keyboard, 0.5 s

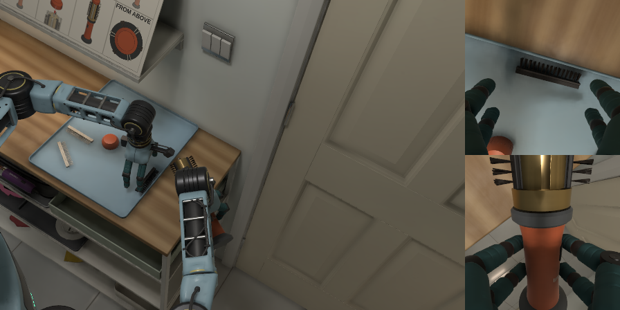R 84 1117 592, 22 96 18, 86 -27 42, 34, tips 18 -25 130, 19 25 130, -19 24 130, -19 -24 131. L -97 1164 748, 1 100 1, -24 1 -97, 102, tips 18 59 131, 19 -59 131, -19 -59 131, -19 59 131. Base. Camera 1213, 11 81 57, 99 -13 0

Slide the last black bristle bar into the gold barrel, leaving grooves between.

R> x15 L> d1 f8 s4 e10 x1
